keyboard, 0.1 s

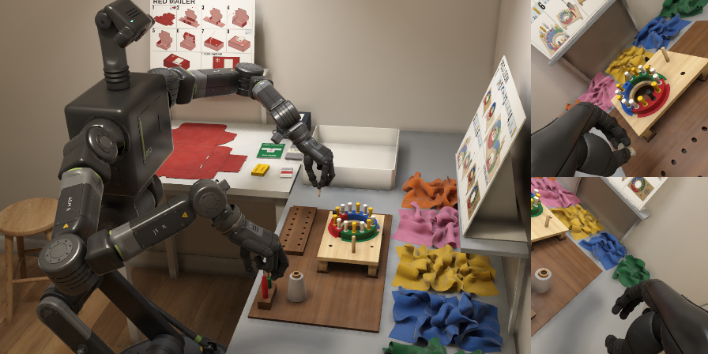R -43 829 1150, 0 100 0, 100 0 -5, 30, tips 15 24 124, 23 69 126, 6 69 125, -10 40 66, -21 39 59. L 113 898 1679, 1 100 0, -90 1 44, 2, tips 16 -38 124, 24 -53 125, 6 -58 126, -10 -40 60, -20 -39 55. Base. Camera 1039, -2 46 89, 100 5 0

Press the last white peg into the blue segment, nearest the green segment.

R> x1 L> d16 r7 s15 q1 x2 thumb 0 -2 0 ring 0 0 -1
